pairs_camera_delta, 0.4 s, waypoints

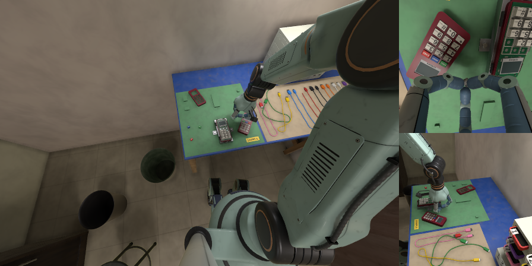R 188 -89 679, -13 41 90, -95 -32 1, 7, tips 0 -11 133, 10 6 133, -10 5 133. Base. Camera 619, 0 -41 -91

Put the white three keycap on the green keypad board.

position x=-38 y=+47 z=-29 rotation rx=-2.2 ry=-20.2 rz=-36.2 grip=-7 thumb thumb_x=+0 thumb_y=+4 thumb_z=-3 index index_x=-7 index_y=-4 index_z=-5 middle middle_x=+7 middle_y=-3 middle_z=-5 | base forward=+0 left=+0 turn_left=+0.0
